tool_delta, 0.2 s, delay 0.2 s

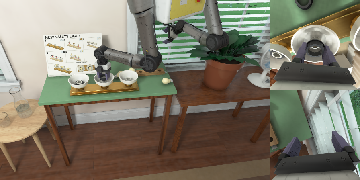R 249 644 1460, -60 67 44, 4 -53 85, 94. L -193 763 1082, 0 100 -1, 93 0 -37, 49. Base. Camera 874, 1 63 78, 100 -2 0

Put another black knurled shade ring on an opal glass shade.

R500500500 L500500507500500500492
